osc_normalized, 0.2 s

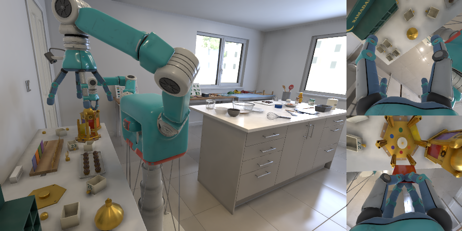R 208 -596 241, -2 -11 -99, -78 -63 8, 2, tips 0 -9 122, 9 0 122, 0 7 122, -7 0 122. L 378 317 483, 0 0 -100, 0 -100 0, 126, tips 0 73 123, 73 0 123, 0 -73 123, -73 0 123. Base. Camera 433 845 577, -54 -80 -27, -83 55 4

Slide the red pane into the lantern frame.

[-0.005, -0.001, -0.021, 0.000, 0.000, 0.000, 1.00, 0.000, 0.000, 0.000, 0.000, 0.000, 0.000, -0.006, 0.000, 0.000, 0.000, 0.000, 0.000, 0.000, 0.000, 0.000, 0.000, 0.000, 0.000, -1.00, 0.000, 0.000, 0.000, 0.000, 0.000, 0.000, 0.000, 0.000, 0.000, 0.000, 0.000, 0.000, 0.000, 0.000, 0.000]
